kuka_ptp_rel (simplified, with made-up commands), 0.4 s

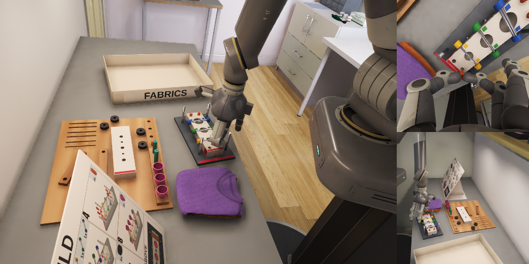R joints -29 33 -43 142 54 29 25, 377 -71 63, 0 0 -100, -18 -98 0, 2, tips 0 -15 158, 30 95 176, 0 10 160, -30 96 176. Torso joints 773. Camera 367 574 588, 10 -77 -62, -96 -23 14

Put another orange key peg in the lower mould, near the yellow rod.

PTP_REL {A1 0.02, A2 0.60, A3 0.04, A4 -0.34, A5 0.11, A6 0.40, A7 -0.42}
GRIP(0.0)
SET_torso({t1 -1.1})
